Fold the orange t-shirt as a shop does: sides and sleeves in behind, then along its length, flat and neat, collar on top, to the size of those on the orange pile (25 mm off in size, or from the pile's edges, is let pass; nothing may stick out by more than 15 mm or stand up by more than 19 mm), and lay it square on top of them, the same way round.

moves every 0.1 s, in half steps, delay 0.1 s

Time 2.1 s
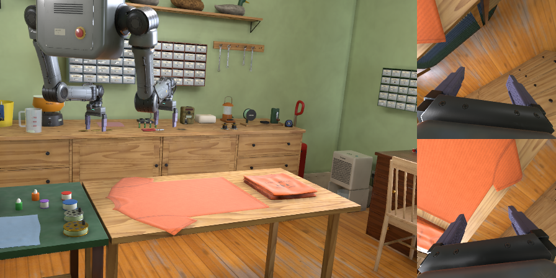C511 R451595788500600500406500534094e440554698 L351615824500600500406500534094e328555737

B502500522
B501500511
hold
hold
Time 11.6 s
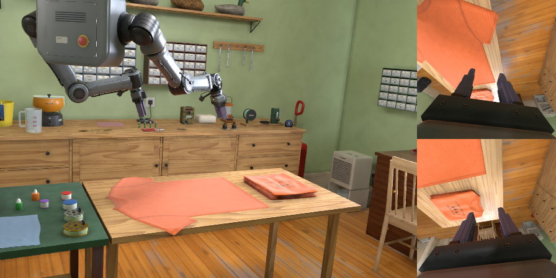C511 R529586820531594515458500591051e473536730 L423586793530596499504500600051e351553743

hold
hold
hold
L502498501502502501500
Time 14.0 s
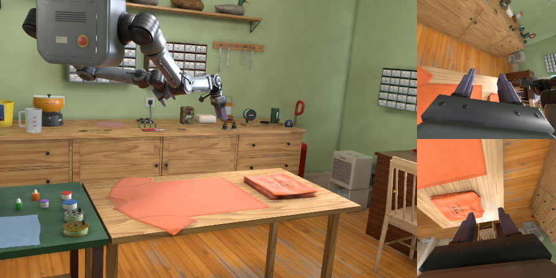C511 R529587820531594514458500591051e473536730 L456564792523555580579441517051e356528771

L513534500510530498500e497456531
L511536501493524490500e495460526
L509536500480516486500e494466523
L504534495469510486500e495468520
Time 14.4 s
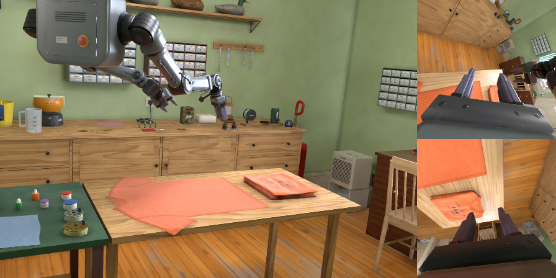C511 R529587820531594514458500591051e472536730 L459572792542550576578438498051e356518778

L498532490459504488500e494470517
L492530488454496490500e497470516
L483528488451490491500e496472514
L475526487450484495500e496472514
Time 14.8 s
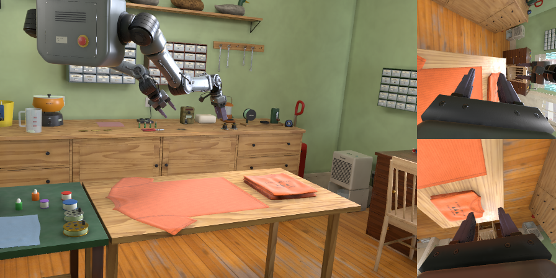C511 R529587820531594514458500591051e472536730 L458579790548566558572433517051e355511782

L467526489450478499500e499470511
L462524491452472504500e502468510
L454522494455468508500e502466510
L449520496458466510500e502462510
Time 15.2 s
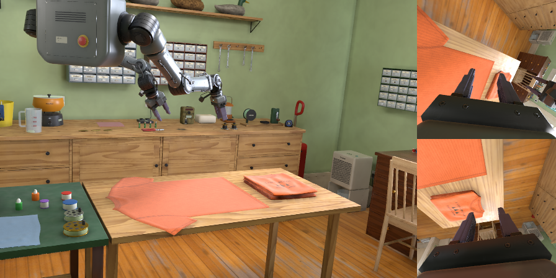C511 R529587820531594514458500591051e473536730 L450585787539584538565446553051e355504785

L447516500459462512500e506462507
L450510504463460514500e506464505
L451508506469460514500e507466503
L452504509474460514500e503468503
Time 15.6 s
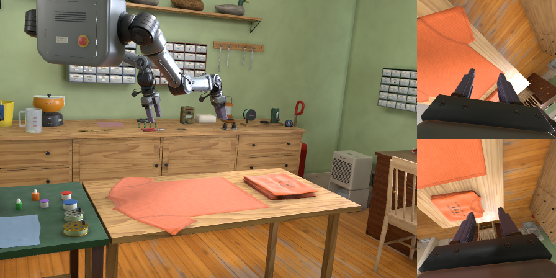C511 R529587820531594514458500591051e472536730 L438588788522595521549471582051e355496787

L457500511476462513500e505470502
L462496511479466512500e508470502
L466494511483468512500e504474500
L471492511487472509500e504478502
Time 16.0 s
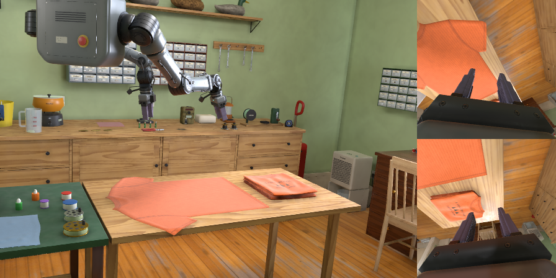C511 R529587820531594514458500591051e472536730 L429588790508599508525490596051e356489787

L476494509490476508500e500482500
L479494508492480507500e506484501
L487494505493484506500e503488499
L490494502496490505500e504492500
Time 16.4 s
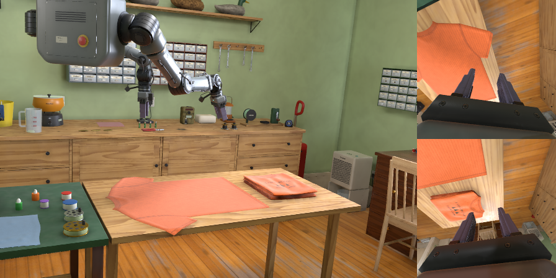C511 R529587820531594514458500591051e472536730 L424586792502600502508498600051e356485788

L495496502498494504500e503494497
hold
hold
hold
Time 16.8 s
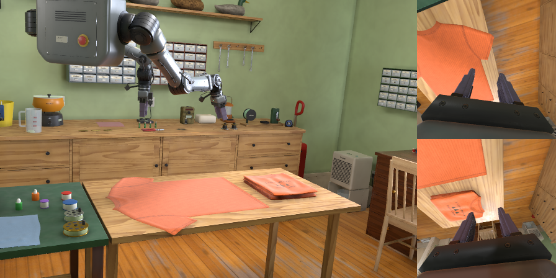C511 R529587820531594514458500591051e472535730 L423585792500600500503500600051e357484787

L500500500
L500500500
R500504500e500508500 L500504500e497504501
R500510500e500514500 L500510500e497512501
R500518500e500520500 L500518500e497518501
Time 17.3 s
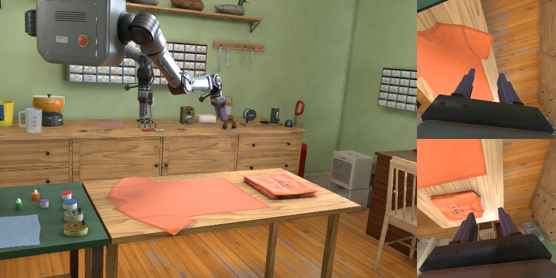C511 R529587820531594514458500591051e472536730 L423586792500600500504500600051e357484787

R500526500e500526500 L500526500e499526502
R500536500e500536500 L500534500e499534502
R498542499e500542500 L500542500e499540502
R500546500e500542500 L500548500e500544500
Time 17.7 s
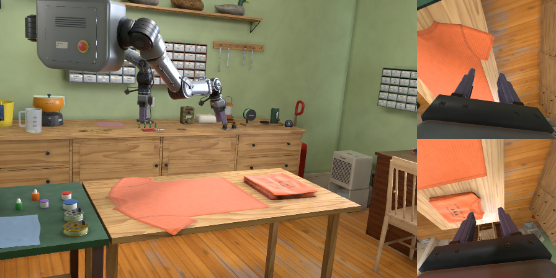C511 R529593820531594514458500591051e472542730 L423592792500600500504500600051e357490787

R500552500e500540500 L500554500e501550498
R500548500e500540500 L500548500e500546500
R500540500e500540500 L500540500e499538502
R500538500e500540500 L500538500e497538501
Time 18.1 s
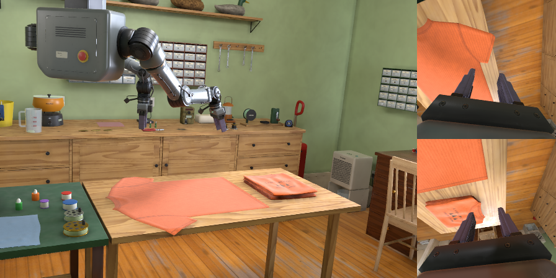C511 R528604820531594514458500591051e472551730 L423603792500600500504500600051e357501787

R500540500e500540500 L500538500e499540502
R500538500e500540500 L500538500e499538502
R500538500e500540500 L500540500e500538500
R500538500e500540500 L500538500e500538500
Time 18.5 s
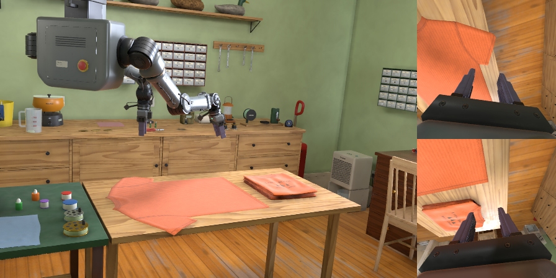C511 R528613820531594514458500591051e472560730 L422612792500600500504500600051e357509787

R500542500e500540500 L500540500e500540500
R500540500e500540500 L500540500e499540502
R500536500e500540500 L500538500e497540501
R500540500e500540500 L500540500e499540502
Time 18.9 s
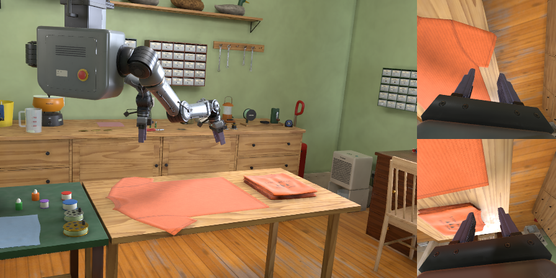C511 R528622820531594514458500591051e472569730 L422621792500600500504500600051e357518787

R500542500e500540500 L500540500e500540500
R500538500e500540500 L501538498e500538500
R500538500e500540500 L500540500e500540500
R500538500e500540500 L500540500e500540500
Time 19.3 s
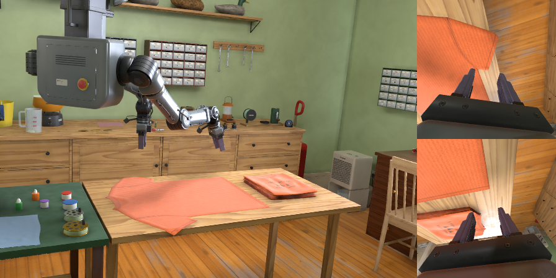C511 R528631820531594514458500591051e472578730 L422629792500600500504500600051e357527787

R500542500e500540500 L500540500e500540500
R500542500e500540500 L500540500e500540500
R500540500e500540500 L500540500e500540500
R500538500e500540500 L500540500e500540500
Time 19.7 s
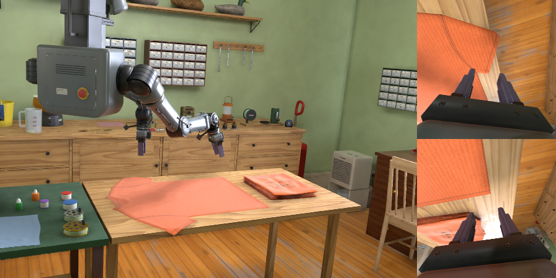C511 R529640820531594514458500591051e472587730 L422638792500600500504500600051e357536787

R500538500e500540500 L500538500e499538502
R500540500e500540500 L500538500e499538502
R500540500e500540500 L500540500e500540500
R500538500e500540500 L500540500e500540500
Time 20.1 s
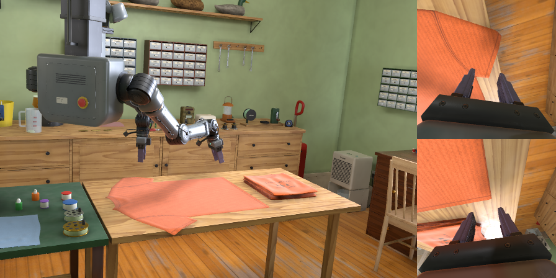C511 R529648820531594514458500591051e472596730 L422647792500600500504500600051e357545787

R500538500e500540500 L500540500e500540500
R500538500e500540500 L500538500e499538502
R500536500e500540500 L500534500e497536501
R500528500e503538499 L502528501e497532501
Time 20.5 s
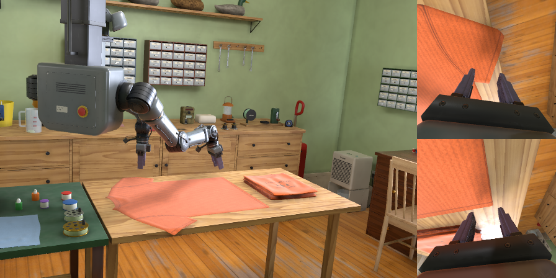C511 R529657820531594514458500591051e472605730 L422656792500600500504500600051e357554787

R500518500e503526499 L502518501e497522501
R502510501e500512500 L500510500
hold
hold
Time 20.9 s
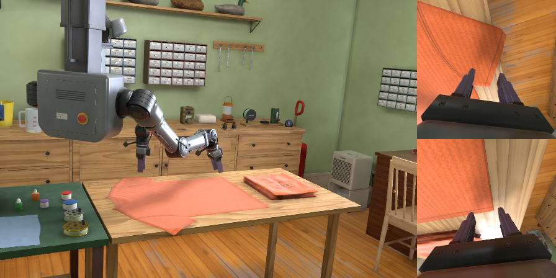C511 R529661820531594514458500591051e473611730 L423660792500600500504500600051e357559787

L500502500
hold
hold
R500508500 L502510501
R502516501 L502518501500502500500
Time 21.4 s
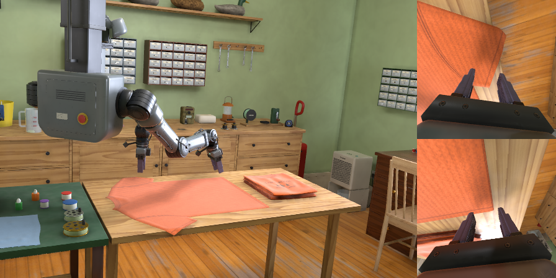C511 R529662820531594514458500591051e473611730 L423661792500600500504500600051e357559787

R503522499 L502524501500504500500
R504524500 L503526503501504498500
R504526500 L503528503498504499500
R504522502 L503528503500504500500
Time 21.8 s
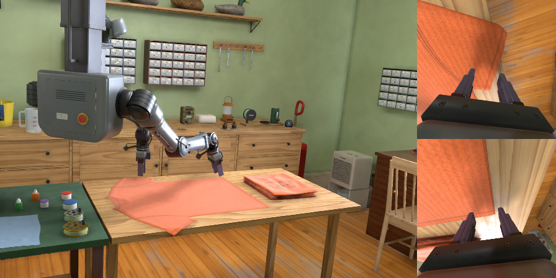C511 R530667820531594514458500591051e472610731 L423666792500600500506500600051e358562787

R504520502 L505526502
R502518501 L504520500500502500500
R502510501 L500510500
L499504502
